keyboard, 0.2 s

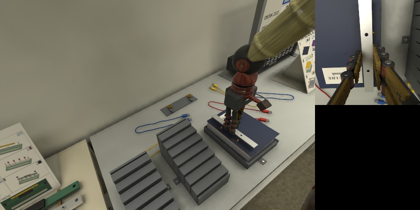R 220 510 415, 0 100 0, -86 0 -51, 21. Base. Camera 630, -10 65 75, 99 15 0

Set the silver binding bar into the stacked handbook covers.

> a8 f3 s4 x21
